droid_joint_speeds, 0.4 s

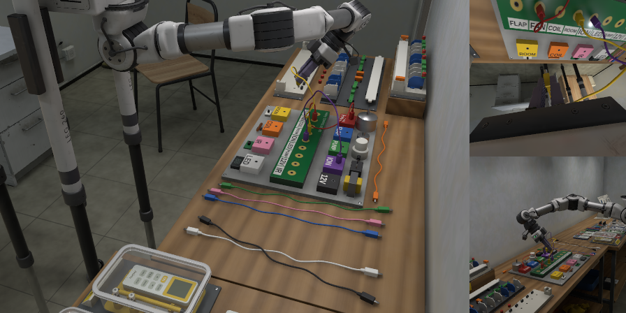R joints 3 101 -102 75 -46 107 52, 623 289 165, -58 -22 -78, 35 -94 1, 11. Torso joints 642. Base. Camera 799 -908 677, -25 80 -55, 95 30 0

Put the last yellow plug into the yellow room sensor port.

[-0.41, -0.15, -0.39, -0.27, 0.21, 0.06, -0.27, 1.00, 0.000, 0.000, 0.000, 0.000]
